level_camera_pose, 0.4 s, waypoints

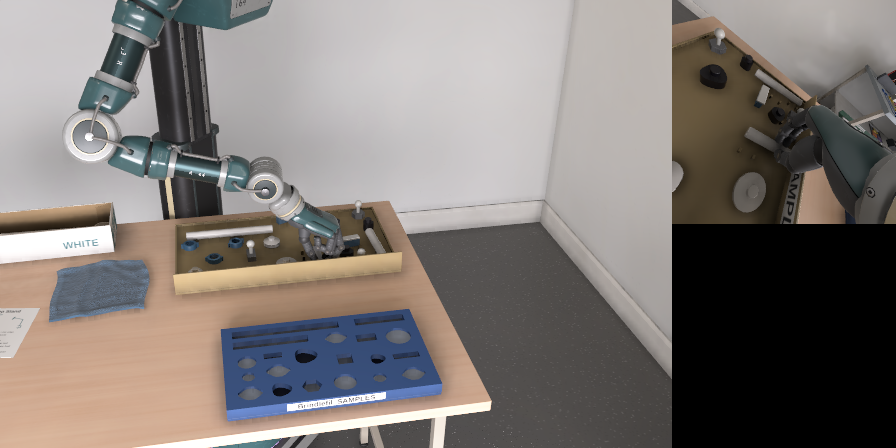R -35 831 1323, 0 100 1, 99 0 17, 8, tips 15 37 124, 24 59 125, 6 61 125, -9 40 59, -22 39 53. Base. Camera 1600, 0 49 87, 100 0 0
R491708581500600501599500517008t500500500i500500500m500500500r500500500l500500500 B500500500

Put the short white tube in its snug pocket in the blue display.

R491708581500600501599500517025t500490500i500510500m500508500r500500503l501500502
